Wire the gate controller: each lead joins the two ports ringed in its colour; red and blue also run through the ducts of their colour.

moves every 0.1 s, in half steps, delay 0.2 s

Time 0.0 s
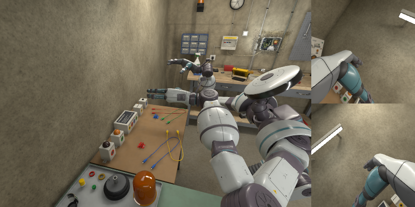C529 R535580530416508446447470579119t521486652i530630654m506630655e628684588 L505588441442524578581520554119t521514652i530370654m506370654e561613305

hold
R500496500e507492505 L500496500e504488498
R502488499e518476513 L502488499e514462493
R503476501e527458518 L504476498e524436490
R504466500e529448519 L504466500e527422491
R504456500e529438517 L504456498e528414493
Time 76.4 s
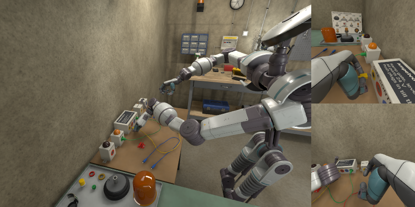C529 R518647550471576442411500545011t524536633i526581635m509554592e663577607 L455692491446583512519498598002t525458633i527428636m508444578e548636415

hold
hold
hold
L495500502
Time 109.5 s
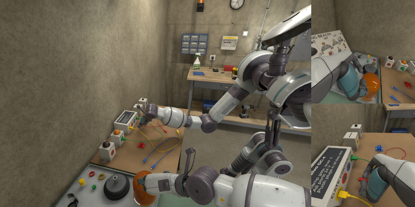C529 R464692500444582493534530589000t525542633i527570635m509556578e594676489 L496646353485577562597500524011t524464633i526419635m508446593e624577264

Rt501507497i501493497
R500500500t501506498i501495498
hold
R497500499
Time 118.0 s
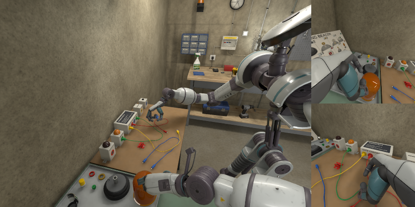C529 R497682502507586449400508499012t524536633i526581635m508555593e627662563 L496646353485577562597500524011t524464633i526419635m508446593e624577264

R517522499497460503500
R516522497497460503500
R514522496496460502500
R511522495495460502500
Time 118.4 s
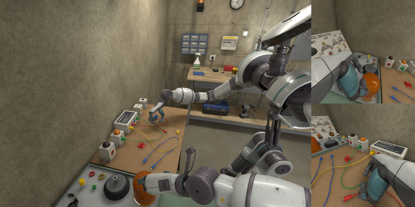C529 R501686502518586452404504471012t524536633i526581635m508555593e624660565 L496646353485577562597500524011t524464633i526419635m508446593e624577264

R509522496495462502500
R506522495496466502500
R505518496498472501500
R503512497498480501500
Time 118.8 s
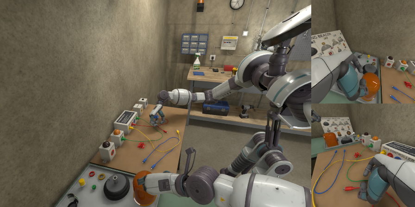C529 R504691501529585456416501446012t524536633i526581635m508555593e619659563 L496646353485577562597500524011t524464633i526419635m508446593e624577264

hold
R502504499500496500500
hold
hold
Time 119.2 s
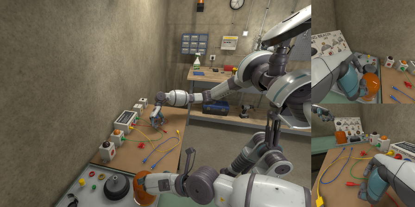C529 R505693500534585459423500437012t524536633i526581635m508555593e616659561 L496646353485577562597500524011t524464633i526419635m508446593e624577264

hold
R511504491503498501500
R524508480503496503500
R537512470504494505500
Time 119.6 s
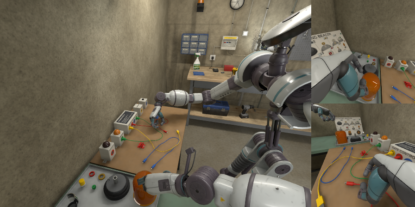C529 R506694499534585460424500436012t524536633i526581635m508555593e616659561 L496646353485577562597500524011t524464633i526419635m508446593e624577264

R541512468504492505500
R534516474503492503500
R522520481
R511526491500498500500
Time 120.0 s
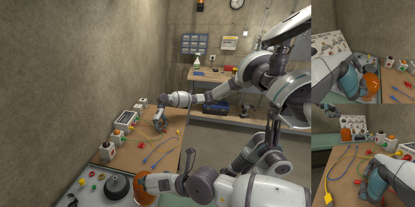C529 R513696494533587464426500432012t524536633i526581635m508555593e621661562 L496646353485577562597500524011t524464633i526419635m508446593e624577264

R505524496
R502516499
hold
hold
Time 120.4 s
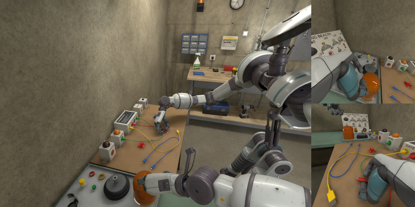C529 R514701493533587464427500432012t524536633i526581635m508555593e622662561 L496646353485577562597500524011t524464633i526419635m508446593e624577264

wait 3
R500504500
R500506500
R500508500
Rt500500501
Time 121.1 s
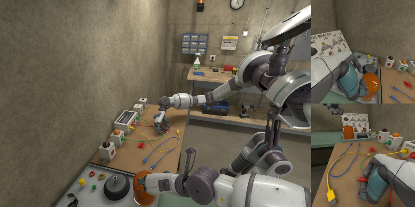C529 R514701493533587464427500432012t524535633i526581635m508555593e622662561 L496646353485577562597500524011t524464633i526419635m508446593e624577264

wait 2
Rt500503501i500497501
Rt499504500i500495500
hold
Ri500495500
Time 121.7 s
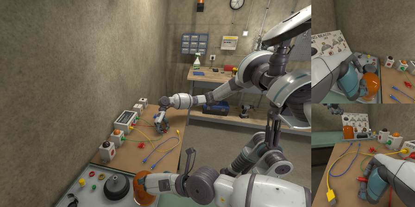C529 R514701493533587464427500431010t525537633i526580635m508555593e622662561 L496646353485577562597500524011t524464633i526419635m508446593e624577264

Ri500495500
Rt499502500
Rt499503500i500495500
Rt499503501
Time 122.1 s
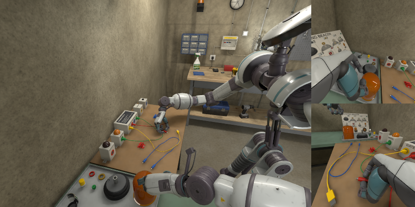C529 R514701493533587464427500432005t525539633i527575635m508555593e622663561 L496646353485577562597500524011t524464633i526419635m508446593e624577264

Rt499503501i500495501
Rt499500500i500500501
Rt500504499i501495498m500499499
Rt501509496i502491495m501499496
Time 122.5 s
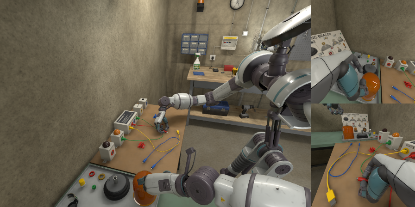C529 R514701493533587464427500432001t525541633i527572636m508555593e622662561 L496646353485577562597500524011t524464633i526419635m508446593e624577264

Rt501513495i503487494
Rm500500496
Ri501489494m500500496
R502506499i500488494m500500496
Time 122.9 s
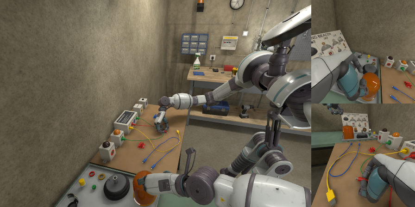C529 R514701493533587464427500432000t525543633i529570635m509554589e622662561 L496646353485577562597500524011t524464633i526419635m508446593e624577264

R502498499m500500496
R500484500t501512495m500500496
R500464500500502500500
R501442502501504502500t501509496i502491496m500500496
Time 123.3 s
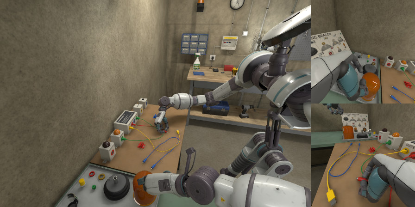C529 R515701493534587464427500432000t525543633i527569635m509554584e622662561 L496646353485577562597500524011t524464633i526419635m508446593e624577264

R506426504500506500500t500506498i501494498
R509414509500506500500m500501497
R513408514500508500500t500507497i501493496m500502499
R516406517500508500500t501508496i501492495
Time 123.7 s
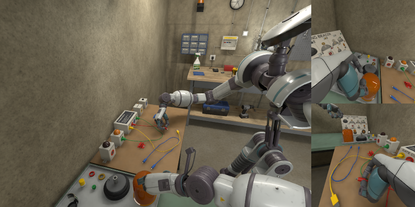C529 R515686494532588464425500434000t524542633i527570636m509554579e623659565 L496646353485577562597500524011t524464633i526419635m508446593e624577264

R522408521499508498500t502510496i502491495m500501500
R523410522499506498500t502511495i502490495
R527412525499506498500t502512494i502489494
R527412525497508499500t501513494i502488493
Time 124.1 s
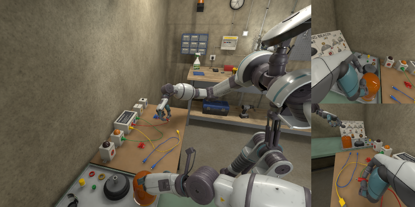C529 R519669497530588462421500438000t524543633i527569636m509556579e625652573 L496646353485577562597500524011t524464633i526419635m508446593e624577264

R528412527497508499500t501512494i502489494
R530414528500508500500t502513494i503488494
R530414528500508500500
R528412529499508498500i502488493
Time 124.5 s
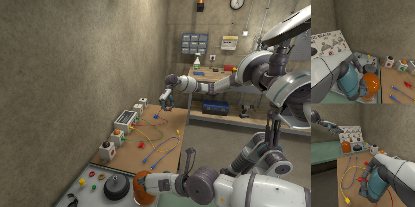C529 R524651503528587460418500443000t524543633i527569636m509556579e629645580 L496646353485577562597500524011t524464633i526419635m508446593e624577264

R528414529499508498500
R525414526499508498500e509464525
R521426521499508498500e505472520
R516440515
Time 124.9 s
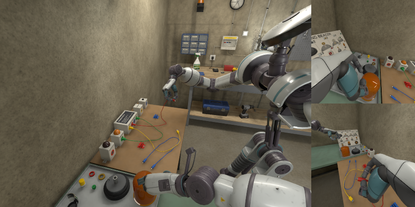C529 R531633508525588459415500448000t524543633i527569635m509556579e632637587 L496646353485577562597500524011t524464633i526419635m508446593e624577264

R509466509500502500500t502512494i502490494
R502482504t501508496i501493496m500500499
R501496502t501506497i501495497
R500500500499500498500
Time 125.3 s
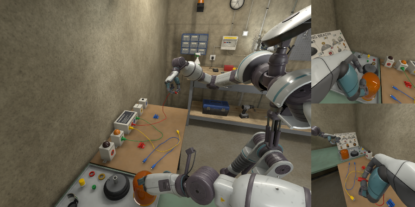C529 R533623511523588458413500451000t524543633i527569635m509556579e632633589 L496646353485577562597500524011t524464633i526419635m508446593e624577264

R500500500
hold
hold
hold
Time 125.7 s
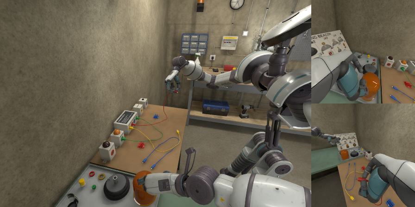C529 R533622511524587458413500451000t524543633i527570635m509556578e632633589 L496646353485577562597500524011t524464633i526419635m508446593e624577264

hold
R506514489500504500500
R510530474499510498500
R518550457497516499500
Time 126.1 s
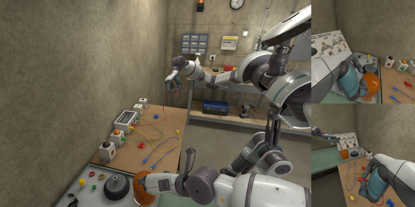C529 R534623511524587458413500451000t524543633i527570635m509556578e632634589 L496646353485577562597500524011t524464633i526419635m508446593e624577264

R521564444496520500500
R518578439495522498500t501507497i501494497m500500501
R509582437492524497500t501508496i501493496
R492586442488528497500t502510496i502491496e535566456
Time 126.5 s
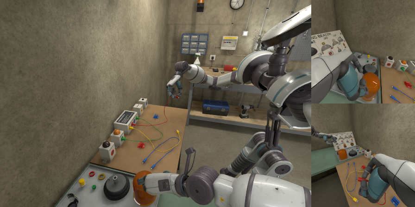C529 R537634502520586453408500461000t524543633i527570635m509556578e640640586 L496646353485577562597500524011t524464633i526419635m508446593e624577264

R474588448486530498500t502511495i502490495
R459588457485530496500t502512494i502489494
R446584463483528497500t502513494i502488494
R438582469483528497500
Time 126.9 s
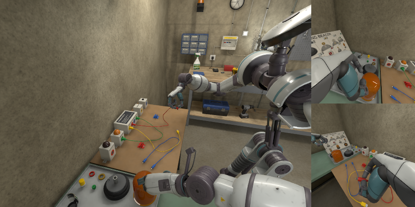C529 R534651490512581443402500479000t524543633i527570636m509556579e646654577 L496646353485577562597500524011t524464633i526419635m508446593e624577264

R432582471484528498500
R427576478484526498500
R422572483484522498500
R414566490485520500500
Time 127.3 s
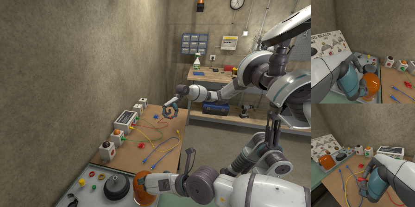C529 R520667483503573432400502498000t524543633i527569636m509556579e645667563 L496646353485577562597500524011t524464633i526419635m508446593e624577264

R410562495486520502500e468544429
R406556501486518502500
R404554502486516502500
R403552504486516502500
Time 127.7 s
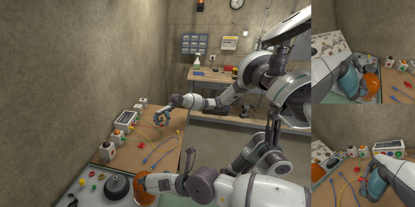C529 R500680480493564423401503512000t524543633i527569636m509556579e639675550 L496646353485577562597500524011t524464633i526419635m508446593e624577264

R408552500487514501500
R419542482490512502500
R434532462493510503500
R457520454
